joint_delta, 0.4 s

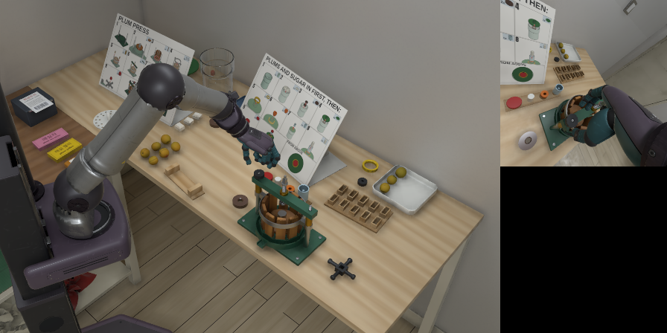R joints 15 39 40 104 98 -49 -74, 577 70 236, -1 0 -100, 85 -52 0, 46, tips 15 16 124, 24 77 125, 6 77 125, -10 41 66, -22 39 59. Torso joints 747. Base. Camera 7 -1048 1391, 32 66 -68, 90 -43 1

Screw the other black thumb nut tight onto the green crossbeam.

R545480518524478581414500t500499500i500500500m500500500r500500500l500500500
